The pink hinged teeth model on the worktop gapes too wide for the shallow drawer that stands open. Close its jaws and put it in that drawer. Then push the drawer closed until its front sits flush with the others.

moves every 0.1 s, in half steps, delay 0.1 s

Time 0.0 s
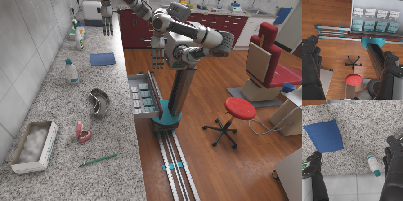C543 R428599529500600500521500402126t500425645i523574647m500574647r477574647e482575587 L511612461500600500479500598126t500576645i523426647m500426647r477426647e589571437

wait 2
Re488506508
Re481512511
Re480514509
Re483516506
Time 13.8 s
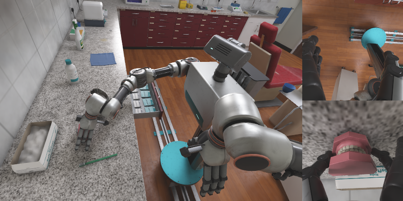C543 R422675366460591491523500403075t500451645i523588640m500544646r477587641e488637444 L544612302500600500480500598126t500576645i523426647m500426647r477426647e622571278

R533430546i500499500r500495502
R532456573i500499500r500497501
R529482595i500498501r500498501
R529496604500500496500i500496502r500496502
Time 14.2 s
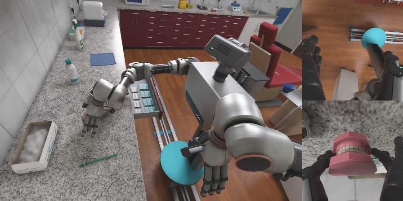C543 R429663378459591490523500403075t500451645i523585642m500544646r477582643e484634458 L544612302500600500480500598126t500576645i523426647m500426647r477426647e622571277

R528500606e494518605
R529502604e501512606
R529502604501502497500i500498501
R527502604
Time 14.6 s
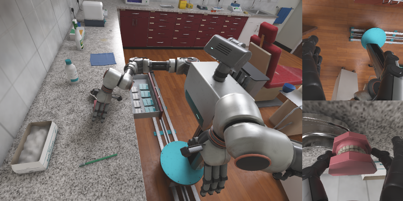C543 R436664401460591490523499403075t500451645i523581644m500544646r477579645e482638482 L544612302500600500480500598126t500576645i523426647m500426647r477426647e622571277

R527504604
R527502604
R530502605500502496500
R530502605
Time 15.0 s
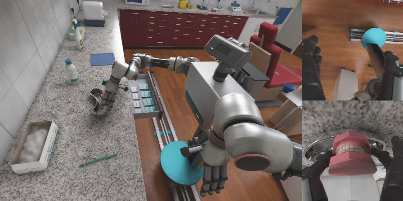C543 R442664424461592490523499403075t500451645i523580644m500544646r477578645e487641504 L544612302500600500480500598126t500576645i523426647m500426647r477426647e622571277

R527502604
R527502604501500497500
R530502605
R530502605
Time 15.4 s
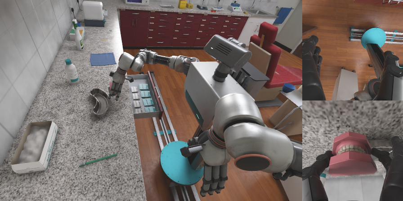C543 R448665447462592490522498402075t500451645i523580644m500544646r477578645e497642525 L544612302500600500480500598126t500576645i523426647m500426647r477426647e622571277

R529502604
R526500603
R529502604501502497500
R529502604
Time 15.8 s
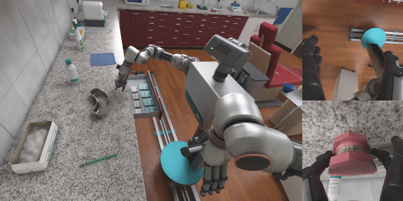C543 R454666470462592490522498402075t500451645i523580644m500544646r477578645e513640545 L544612302500600500480500598126t500576645i523426647m500426647r477426647e622571277

R529500604499500498500
R529502604
R528500602501500497500
R528500602
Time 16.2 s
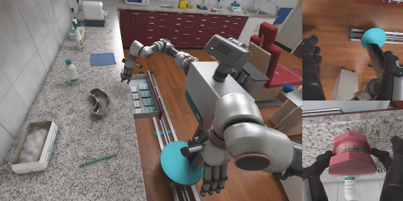C543 R460667493463593490522498402075t500451645i523580644m500544646r477578645e534633561 L544612302500600500480500598126t500576645i523426647m500426647r477426647e622571277

R528502602499502498500
R529500604
R529502604e589466516
R528502602e581472508
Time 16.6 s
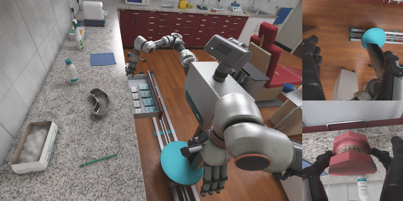C543 R467667516464593490521497402075t500451645i523580644m500544646r477578645e557622568 L544612302500600500480500598126t500576645i523426647m500426647r477426647e622571277

R525510601
R523526600501502497500
R517542593
R510560582
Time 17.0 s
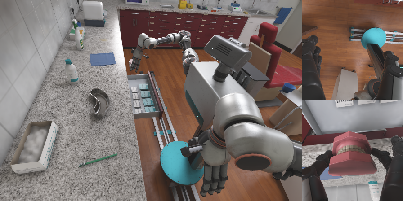C543 R472672539465593490520497402075t500451645i523580644m500544646r477578645e573616569 L544612302500600500480500598126t500576645i523426647m500426647r477426647e622571277

R503578567
R498588552
R495596540
R490598536
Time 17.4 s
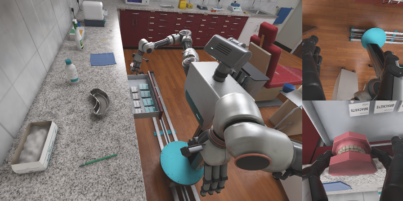C543 R472690553465593489520497402075t500451645i523580644m500544646r477578645e576614569 L544612302500600500480500598126t500576645i523426647m500426647r477426647e622571278

R488596532
R491594528e465526501
R493580523e470530501
R493556519e473520499
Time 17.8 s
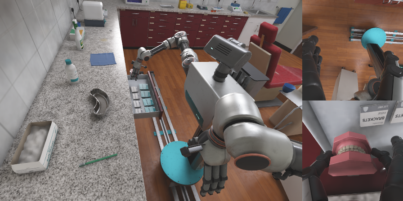C543 R470711560466593490520497402075t500451645i523580644m500544646r477578645e569618570 L544612302500600500480500598126t500576645i523426647m500426647r477426647e622571278

R496532511e482512500
R500514500e496506500
Re500500500
hold
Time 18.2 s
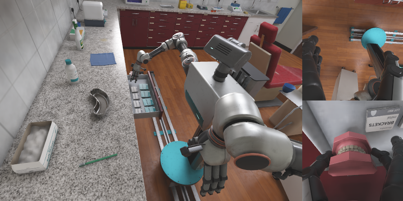C543 R469717562465593490520497402075t500451645i523580644m500544646r477578645e565621570 L544612302500600500480500598126t500576645i523426647m500426647r477426647e622571278

hold
R487512495
R471526489
R457538483
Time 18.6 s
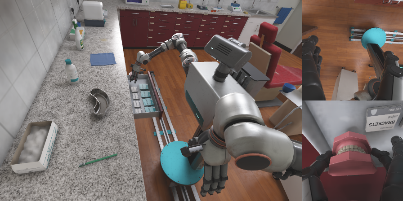C543 R467719561465593490520497402075t500451645i523580644m500544646r477578645e564622569 L544612302500600500480500598126t500576645i523426647m500426647r477426647e622571278

R451542481
R450540484
R452536487
R457534489
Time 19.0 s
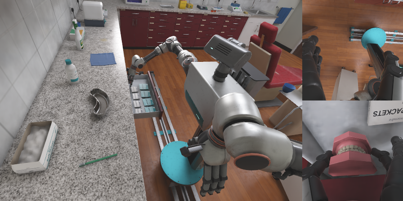C543 R457728558465593490520497402075t500451645i523580644m500544646r477578645e553630567 L544612302500600500480500598126t500576645i523426647m500426647r477426647e622571278

R464534493
R478534495
R492532497
R500524500
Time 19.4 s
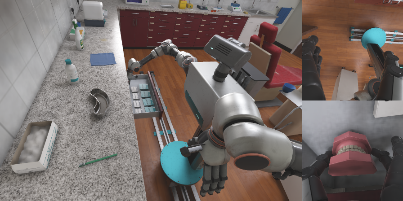C543 R450737556465593490520497402075t500451645i523580644m500544646r477578645e544636564 L544612302500600500480500598126t500576645i523426647m500426647r477426647e622571278

R503516501
R500506500
R500502500
hold
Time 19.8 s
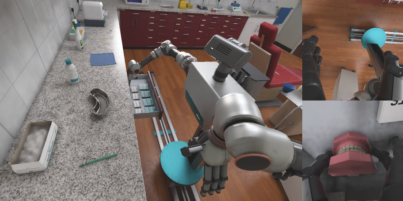C543 R450739556465593490520497402075t500451645i523580644m500544646r477578645e542638564 L544612302500600500480500598126t500576645i523426647m500426647r477426647e622571278

hold
R500500500
hold
hold
hold
R500498500500500500500
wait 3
R500500500t500528496i500499500m500457489
Rt500508500m500487499
Rt500499500i500501500m500501500
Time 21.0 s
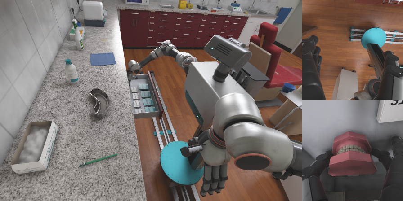C543 R450739556465593490520497402076t500451645i523580644m500544646r477578645e542638564 L544612302500600500480500598126t500576645i523426647m500426647r477426647e622571278

Rt500499500i500501500m500501500
Rt500498500m500501500
Rt500498500i500499500m500501500
Rt500493500i500504497m500507500r500506497
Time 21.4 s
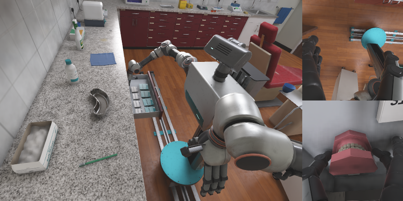C543 R450739556465593490520497402081t500449645i523581644m500547646r477578645e542638564 L544612302500600500480500598126t500576645i523426647m500426647r477426647e622571278

Rt500490500i500512493m500511500r500514492
Rt500488500i500515491m500508500r500516491
Rt500489499i500515490r500515491
Rt500494499i500510492r500511491
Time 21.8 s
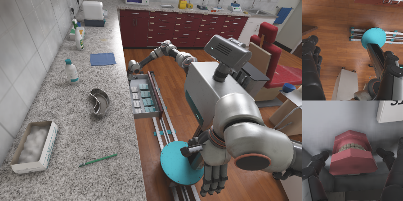C543 R450739556465593490520497402099t500439645i523593637m500556646r477592638e542638564 L544612302500600500480500598126t500576645i523426647m500426647r477426647e622571278

Rt500501500i500507494r500506495
Rt500505500i500505496
Rt500507500r500503498
Rr500504496
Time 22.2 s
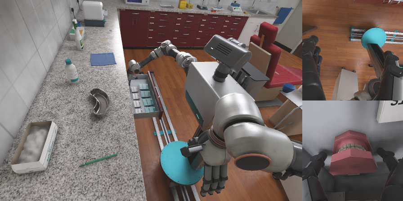C543 R450739556465593490520497402100t500438645i523602630m500556646r477598633e542638564 L544612302500600500480500598126t500576645i523426647m500426647r477426647e622571278

hold
R503496501r500504497
R510476502
R520452504
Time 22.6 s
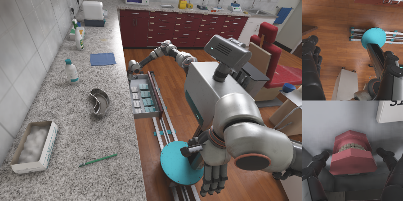C543 R451739556465593490520497402097t500442645i523603629m500556646r477602630e543638564 L544612302500600500480500598126t500576645i523426647m500426647r477426647e622571278

R536434510499498498500
R550426516500496496500
R569438525502496495500
R587454534503494492500
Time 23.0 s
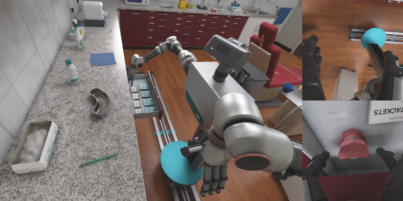C543 R460724559467594490522498402096t500442645i523603629m500556646r477603629e553629567 L544612302500600500480500598126t500576645i523426647m500426647r477426647e622571278

R594464540504492489500m500499500
R595468542504490489500
R596470541504490489500e571456500
R598470540504492489500e573460497
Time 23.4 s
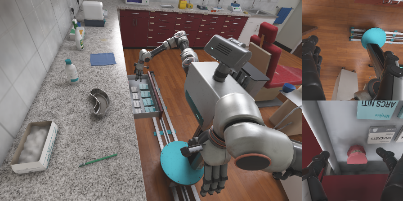C543 R480716568473596492527500404096t500442645i523603629m500556646r477603629e568618569 L544612302500600500480500598126t500576645i523426647m500426647r477426647e622571278

R599474537502494490500e569458492
R602482534501494493500e569458487
R605488530502496495500e570464485
R605498526
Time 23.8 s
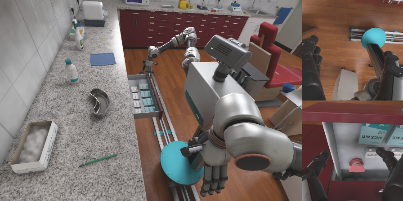C543 R503711576479598493532500405096t500442645i523603629m500556646r477603629e584608568 L544612302500600500480500598126t500576645i523426647m500426647r477426647e622571278

R601514523
R589536520
R554566512
R520584506
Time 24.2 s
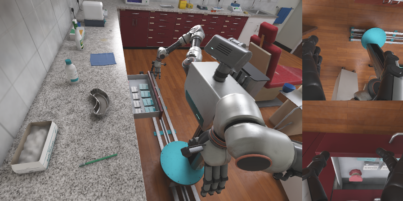C543 R524716581479598493532500405096t500442645i523603629m500556646r477603629e597602564 L544612302500600500480500598126t500576645i523426647m500426647r477426647e622571278

R503574501
R500548500
R502522499
hold
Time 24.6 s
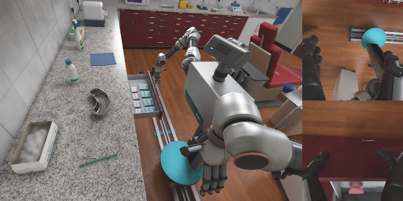C543 R525730581480598493532500405096t500442645i523603629m500556646r477603629e590608567 L544612302500600500480500598126t500576645i523426647m500426647r477426647e622571278

hold
hold
hold
R496500500
